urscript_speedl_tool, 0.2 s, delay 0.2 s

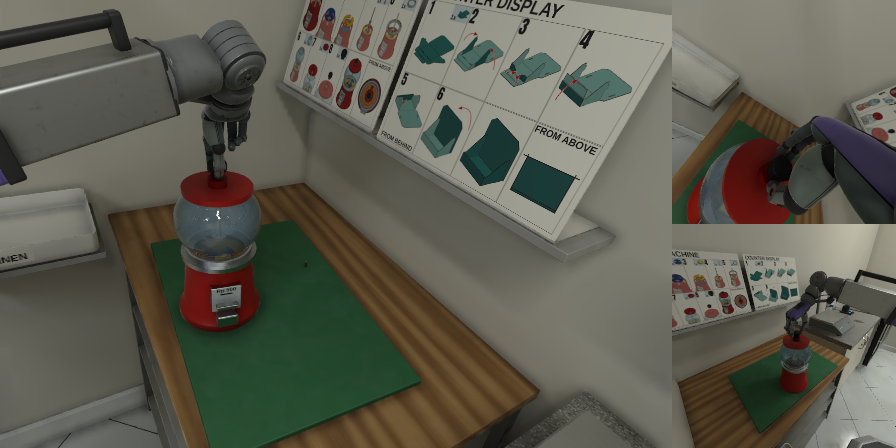R -169 318 693, 1 100 0, -33 0 94, 36, tips 15 22 122, 23 74 123, 6 73 123, -8 31 78, -18 32 70. Base. Camera 646, 6 51 86, 99 -12 0

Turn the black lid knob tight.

speedl(in_tool([0.000, 0.000, 0.000, 0.00, 0.00, 0.00]), a=5)
rq_move(170)
set_thumb([0.001, 0.019, 0.000])
set_index([0.000, -0.011, -0.002])
set_middle([0.000, -0.022, 0.000])
set_ring([0.000, 0.000, 0.000])
set_little([0.000, 0.000, 0.000])
set_base([0.000, 0.000, 0.00])
